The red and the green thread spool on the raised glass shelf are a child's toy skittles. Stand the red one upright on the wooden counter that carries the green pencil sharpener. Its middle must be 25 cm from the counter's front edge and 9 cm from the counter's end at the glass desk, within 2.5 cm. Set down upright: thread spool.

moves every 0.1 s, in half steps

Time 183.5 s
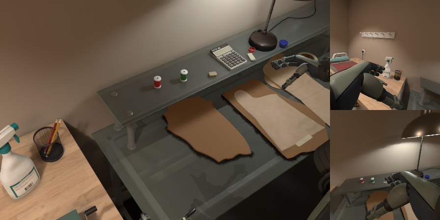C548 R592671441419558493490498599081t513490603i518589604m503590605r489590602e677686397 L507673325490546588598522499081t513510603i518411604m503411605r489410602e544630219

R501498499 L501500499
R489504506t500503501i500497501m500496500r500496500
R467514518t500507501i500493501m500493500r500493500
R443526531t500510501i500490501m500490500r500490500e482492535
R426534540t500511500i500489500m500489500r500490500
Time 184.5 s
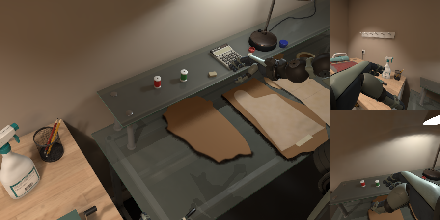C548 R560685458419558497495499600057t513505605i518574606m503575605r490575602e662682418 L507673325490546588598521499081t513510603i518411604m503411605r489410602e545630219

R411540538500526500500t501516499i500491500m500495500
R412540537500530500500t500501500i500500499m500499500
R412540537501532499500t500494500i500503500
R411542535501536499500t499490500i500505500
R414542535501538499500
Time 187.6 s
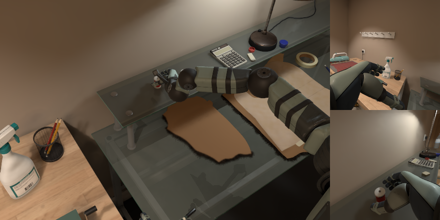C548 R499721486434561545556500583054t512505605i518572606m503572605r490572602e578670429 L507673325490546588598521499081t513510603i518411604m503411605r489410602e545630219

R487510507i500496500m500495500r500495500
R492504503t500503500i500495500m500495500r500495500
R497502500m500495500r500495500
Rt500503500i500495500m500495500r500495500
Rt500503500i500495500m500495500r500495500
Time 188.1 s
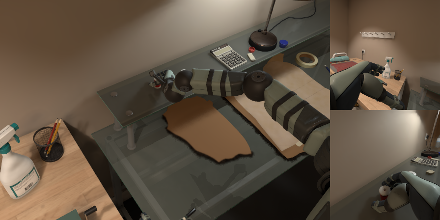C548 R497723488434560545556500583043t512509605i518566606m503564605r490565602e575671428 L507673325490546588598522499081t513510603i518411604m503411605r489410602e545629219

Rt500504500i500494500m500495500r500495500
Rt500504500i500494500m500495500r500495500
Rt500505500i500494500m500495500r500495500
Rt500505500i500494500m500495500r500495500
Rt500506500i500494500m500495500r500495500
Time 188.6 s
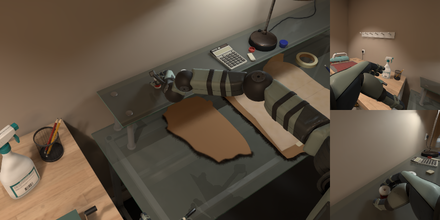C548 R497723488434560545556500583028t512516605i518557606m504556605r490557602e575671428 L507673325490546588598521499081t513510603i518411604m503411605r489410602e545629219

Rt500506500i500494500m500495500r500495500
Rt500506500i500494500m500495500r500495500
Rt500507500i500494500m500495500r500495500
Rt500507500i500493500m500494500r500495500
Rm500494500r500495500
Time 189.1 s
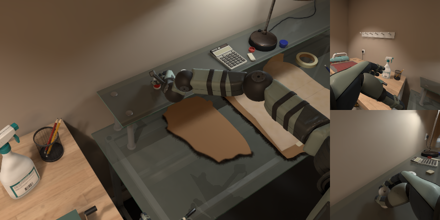C548 R497723488434560545556500583013t512523605i518549606m504549606r490549602e575671428 L507673325490546588598521499081t513510603i518411604m503411605r489410602e545629219

Rt500501499i500499499m500494499r500494500
R501494499t501508498i500495498m500499499r500499499e500508503
R501482496t501511497i499493497r500499499e501500501
R500470494r500498499
R496460487t500506498m500499499r500499500
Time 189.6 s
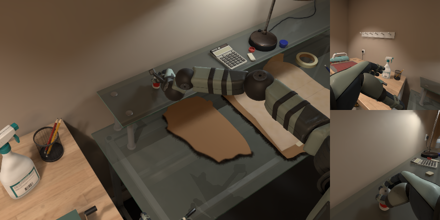C548 R496720488434560544556500583007t513527604i517547606m503547605r489546602e576671428 L507673325490546588598521499081t513510603i518411604m503411605r489410602e545629219

R493460482t500505499
R494472483
hold
hold
hold
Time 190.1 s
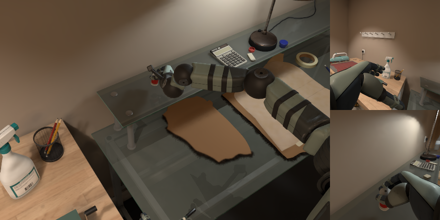C548 R495715485434560545556500583007t512527604i517547606m503546605r489546602e575669428 L507673325490546588598521499081t513510603i518411604m503411605r489410602e545629219

hold
hold
R487496473503494500500
R473496448503486500500
R459496425504478499500
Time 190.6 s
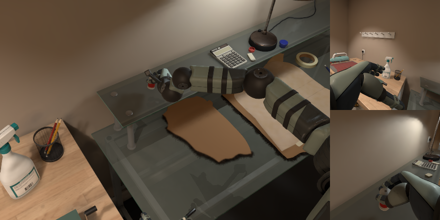C548 R491715479431560541551499586007t512527604i517547606m503546605r489546602e574668427 L507673325490546588598521499081t513510603i518411604m503411605r489410602e545629219

R452498415506474500500
R448500408506468500500
R448502411507464499500
R450504414507462499500
R453506419507464499500e493502496
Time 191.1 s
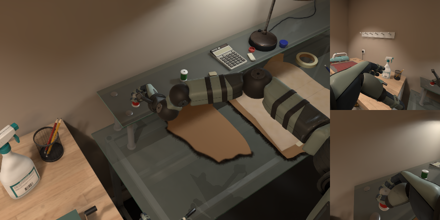C548 R477716455422559522522493597007t512527604i517547606m503546605r489546602e573667426 L507673325490546588598521499081t513510603i518411604m503411605r489410602e545629219

R458506424506464497500i500495499r500499499
R458508426506462497500
R458506429506462500500
R458508429506462500500
R459510428507462499500
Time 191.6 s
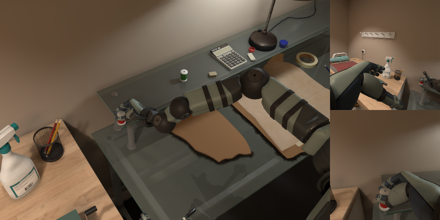C548 R465718435419559498488487598008t512527604i518548606m503546605r489545601e571666425 L507673325490546588598522499081t513510603i518411604m503411605r489410602e545629219

R458512429507464499500
R456514428506464500500
R456514428506462500500
R455518424507462499500
R452520421507464499500e459520465
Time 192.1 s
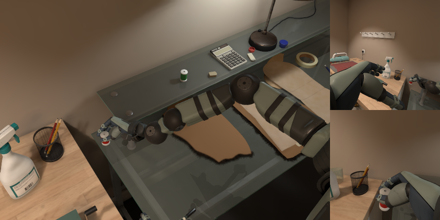C548 R453723415425561475456482588008t512527604i518548606m503546605r489545601e563666419 L507673325490546588598521499081t513510603i518411604m503411605r489410602e545629219

R448524417507464499500e455526458
R448526417507464499500e456530451
R450530417506468500500
R453534419504474499500
R459534428503484500500
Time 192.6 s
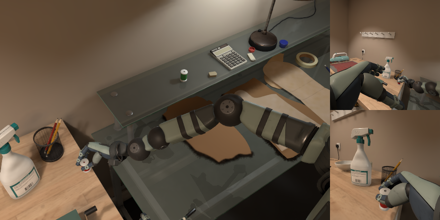C548 R439731393435563458433478571008t512527604i518548606m503546605r489545601e552674406 L507673325490546588598521499081t513510603i518411604m503411605r489410602e545629219

R466534441501492501500
R476534453
R482528465i500493497
R489524477500500500500
R496518484
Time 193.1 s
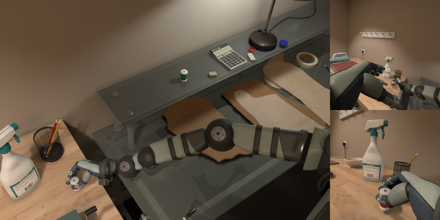C548 R433740383436563457432478570007t512527604i518547606m503546605r489545601e546684392 L507673325490546588598521499081t513510603i518411604m503411605r489410602e545629219

R501508493
hold
hold
R503498500
hold
hold
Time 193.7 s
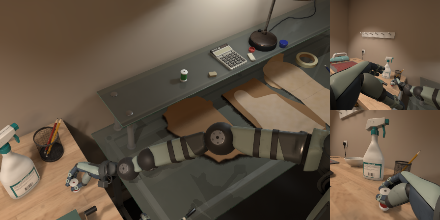C548 R433741382436563457432478570007t512527604i518547605m503546605r489546601e545686390 L507673325490546588598521499081t513510603i518411604m503411605r489410602e545629219

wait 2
R504498501
R506498503
hold
Ri499495499m500498499
hold
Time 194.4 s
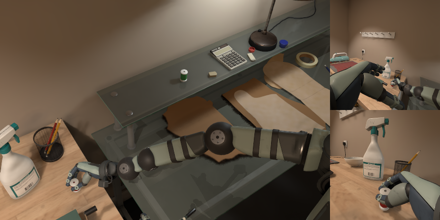C548 R433741383436563457432478570007t512527604i518547606m503546605r489546601e545686390 L507673325490546588598521499081t513510603i518411604m503411605r489410602e545629219

hold
hold
R506502500
R506506500
R503508500
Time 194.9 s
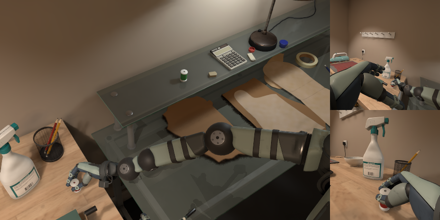C548 R434742383436563457432478570007t512527604i518548606m503546605r489545601e545687390 L507673325490546588598521499081t513510603i518411604m503411605r489410602e545629219

R503508500
R504508499
R504498499
R504496499r500501501
hold
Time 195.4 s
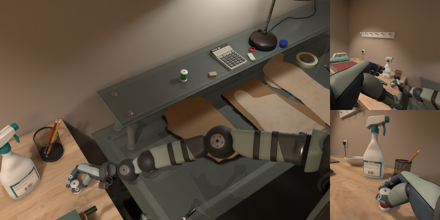C548 R433743382436563457432478570007t512527604i518548606m503545604r489545601e545688389 L507673325490546588598522499081t513510603i518411604m503411605r489410602e545629219

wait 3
Rt501504499r500499500
Rt500502500i500497499m500499500
Rt500499500i500501500m500501500r500501500
hold
Rm500501500r500502500
Rt500499500i500501500m500501500r500502500
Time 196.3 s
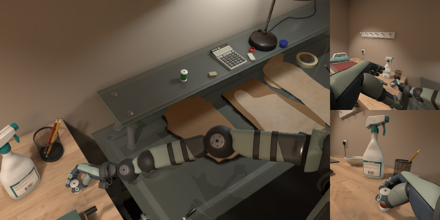C548 R433743383436563457432478570009t512526604i518549606m503546605r489547602e545688389 L507673325490546588598521499081t513510603i518411604m503411605r489410602e545629219

Rt500498500i500502500m500502500r500502500
Rt500494500i500506499m500506500r500506500
Rt500491500i500510499m500511500r500508500
Rt500490500i500512499m500513500r500512500
Rt500491500i500511500m500512501
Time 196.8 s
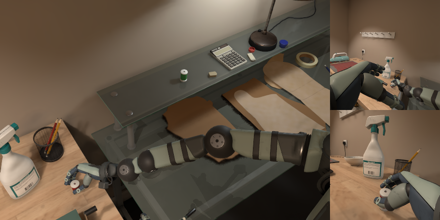C548 R433743383436563457432478570027t512518604i518559605m503557605r489556602e545688389 L507673325490546588598521499081t513510603i518411604m503411605r489410602e545629219

Ri500506500m500508501r500509500
Rt501498500
Rt501501500
Rr500501500
R510492504t500498500i500503500m500503500r500503500
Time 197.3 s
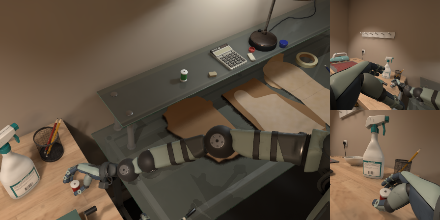C548 R433743383436563457432478570038t513514604i518565605m503564605r489565602e545688389 L507673325490546588598521499081t513510603i518411604m503411605r489410602e545629219

R520484511t500494500i500506500m500507500r500507500
R531472517t500491500i500509500m500510500r500510500
R542460523t500490500i500510500m500510500r500510500
R551444528501500499500
R559432531501500496500
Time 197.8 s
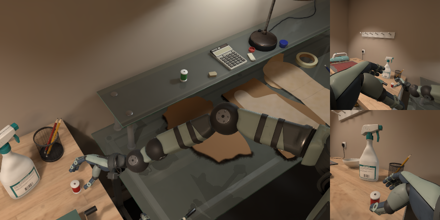C548 R441735387435563458432477570060t513503604i518576606m503576606r489577602e550676403 L507673325490546588598521499081t513510603i518411604m503411605r489410602e545629219

R559428528503500494500
R554430523503500494500
R544440516503500494500
R534454511
R520472506
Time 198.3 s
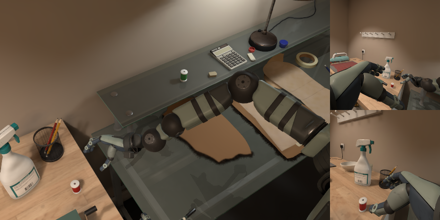C548 R454718393438567459431478569063t513502604i518577605m503577606r489577602e561660416 L507673325490546588598522499081t513510603i518411604m503411605r489410602e545629219

R508488503
hold
hold
hold
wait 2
R500498497
